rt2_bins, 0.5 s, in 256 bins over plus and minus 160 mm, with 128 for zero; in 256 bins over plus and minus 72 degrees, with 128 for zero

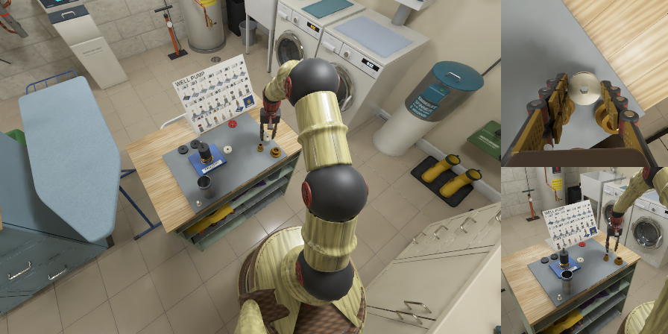R 691 -38 881, 1 0 -100, -20 -98 0, 43. Camera 47 177 1733, 48 -9 -87, -19 -98 0

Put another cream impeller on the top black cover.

0 117 201 184 128 128 160 189
